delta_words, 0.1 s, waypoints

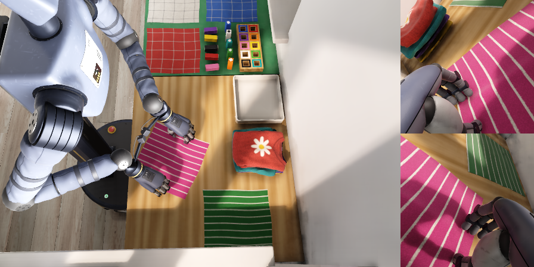R -153 1210 284, 0 100 0, 91 -1 -41, 38, tips 14 21 124, 21 73 125, 4 74 125, -12 73 121, -28 76 109. L -73 1211 466, 0 100 0, -91 0 41, 38, tips 15 -20 124, 21 -73 125, 4 -73 125, -12 -74 122, -28 -76 109. Base. Camera 1985, 1 93 37, 100 -1 0

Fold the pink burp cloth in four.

R down 1 tipaway 0 close 12t500506500i500492500m500494500r500492500l500492500 L down 1 tipaway 0 close 11t500494500i500506500m500506500r500508500l500508500 B500500500
